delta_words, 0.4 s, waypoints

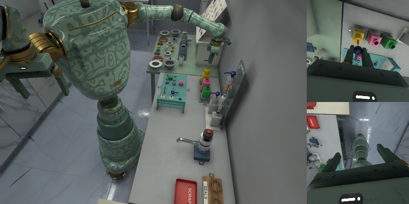R -333 358 389, 0 100 0, -100 0 -8, 110. L 384 675 1044, -5 100 1, -17 0 -98, 23. Base. Camera 880, -1 72 69, 100 1 0

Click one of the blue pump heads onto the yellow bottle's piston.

R right 0 L down 25 close 11
